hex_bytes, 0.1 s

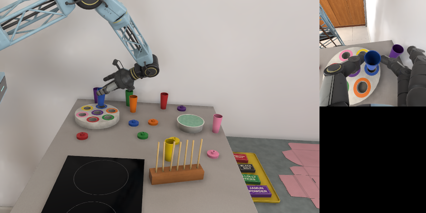R -242 562 1332, -81 56 16, 20 1 98, 36, tips 0 -32 175, 30 95 176, 0 28 178, -30 94 176. Camera 687, 3 43 90, 100 -7 0

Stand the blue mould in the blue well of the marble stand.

7F280280A7E17AB800DBD800800800800800800800800800800800800
